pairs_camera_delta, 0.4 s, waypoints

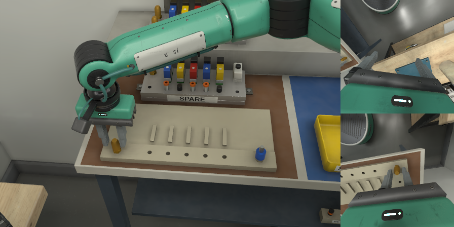R -124 59 788, 5 70 71, -99 -5 11, 28. L -223 202 400, 5 70 72, -66 56 -50, 110. Base. Camera 636, -5 -69 -72

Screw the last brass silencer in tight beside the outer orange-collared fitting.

R: position x=+1 y=+9 z=+10 rotation rx=+0.1 ry=+0.0 rz=+0.1 | L: position x=+0 y=+0 z=+0 rotation rx=+0.0 ry=-0.1 rz=+0.1 | base forward=+0 left=+0 turn_left=+0.0
